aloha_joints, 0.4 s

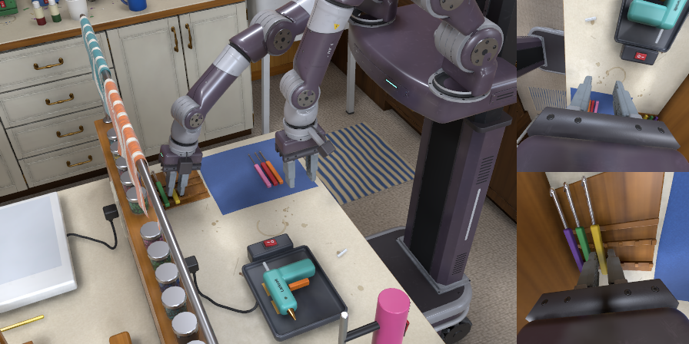R joints -13 95 -4 34 -6 39 -75, 669 -64 827, 28 0 -96, -96 -2 -28, 19. L joints -3 36 12 110 0 23 -86, 429 173 968, -1 0 -100, 100 2 -1, 40. Torso joints 797. Base. Camera 823 1033 1780, -25 -72 -64, -93 36 -4
[-0.046, 0.623, 0.214, 1.914, -0.004, 0.399, -1.506, 0.43, -0.225, 1.662, -0.076, 0.591, -0.097, 0.687, -1.305, 0.21, 0.797, 0.000, 0.000, 0.000]

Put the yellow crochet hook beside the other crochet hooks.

[-0.046, 0.623, 0.214, 1.913, -0.004, 0.399, -1.506, 0.43, -0.225, 1.685, -0.088, 0.564, -0.098, 0.705, -1.296, 0.21, 0.797, 0.000, 0.000, 0.000]
